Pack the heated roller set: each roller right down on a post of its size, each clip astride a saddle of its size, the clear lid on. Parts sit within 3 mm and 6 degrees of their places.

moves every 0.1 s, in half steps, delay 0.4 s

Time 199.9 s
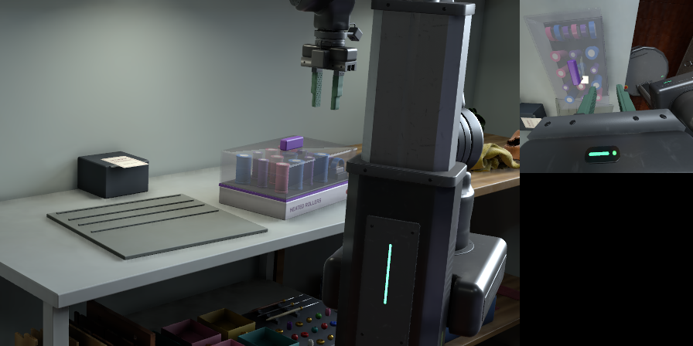C513 R534569705500600499581499441037e564461633

hold
hold
hold
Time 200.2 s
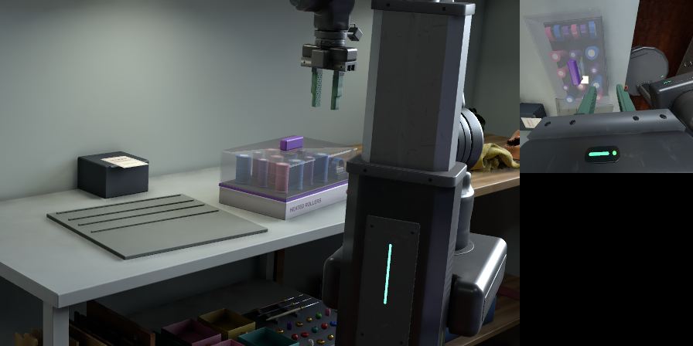C513 R534569705500600499581499441037e564461633

done
